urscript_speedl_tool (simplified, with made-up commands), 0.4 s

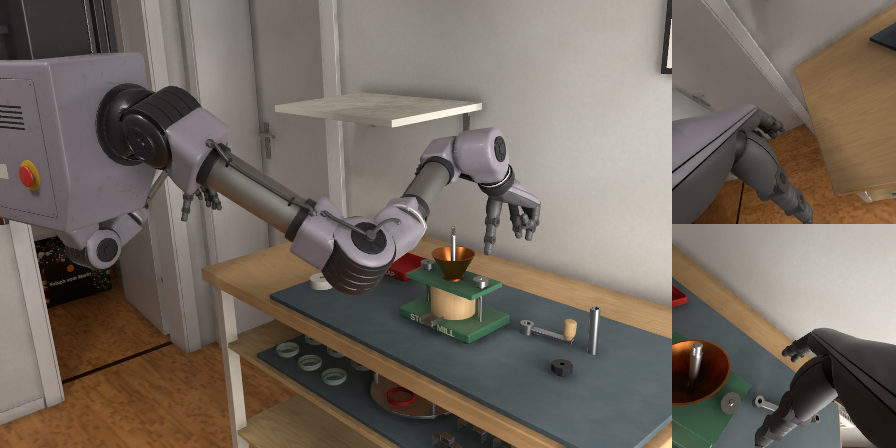R 305 435 1213, 1 100 0, 74 -1 67, 96, tips 15 -12 123, 26 104 125, 5 106 125, -11 40 66, -27 38 60. L -385 491 1716, 0 100 0, -57 0 -82, 96, tips 15 12 123, 26 -105 124, 5 -106 125, -16 -106 122, -40 -102 103. Base. Camera 641, -2 30 95, 100 5 0

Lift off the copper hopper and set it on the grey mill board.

right: speedl(in_tool([0.193, -0.042, -0.056, 0.01, 0.00, -0.53]), a=5)
right: rq_move(0)
right: set_thumb([0.000, 0.000, 0.000])
right: set_index([0.000, 0.000, 0.000])
right: set_middle([0.000, 0.000, 0.000])
right: set_ring([0.000, 0.000, 0.000])
right: set_little([0.000, 0.000, 0.000])
left: speedl(in_tool([0.000, 0.000, 0.000, 0.00, 0.00, 0.00]), a=5)
left: rq_move(0)
left: set_thumb([0.000, 0.000, 0.000])
left: set_index([0.000, 0.000, 0.000])
left: set_middle([0.000, 0.000, 0.000])
left: set_ring([0.000, 0.000, 0.000])
left: set_little([0.000, 0.000, 0.000])
set_base([0.000, 0.000, 0.000])
